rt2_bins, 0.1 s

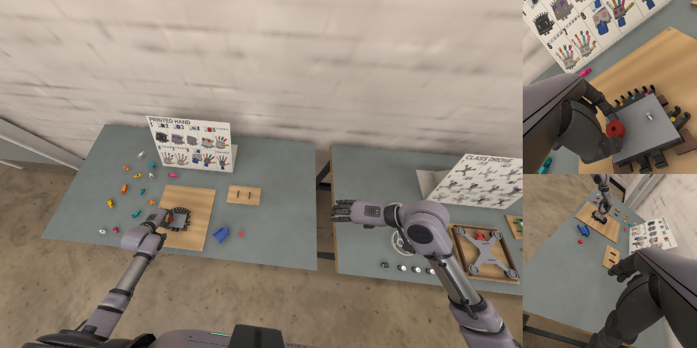R 340 -300 299, 0 1 -100, 18 98 1, 96, tips 15 -12 123, 26 105 124, 5 106 125, -16 106 122, -40 102 103. L 300 479 50, 0 1 -100, -99 -13 0, 9, tips 14 -30 124, 22 -63 125, 5 -45 63, -12 -43 56, -28 -40 51. Base. Camera 218 6 944, 39 4 -92, 11 -99 0

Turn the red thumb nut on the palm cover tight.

0 128 128 128 128 128 128 0 128 128 128 128 128 128 128 128 128 128 128 128 128 128 128 128 128 128 128 127 102 255 128 128 128 128 128 128 128 128 128 128 128 128 128 128 128 128 128 128
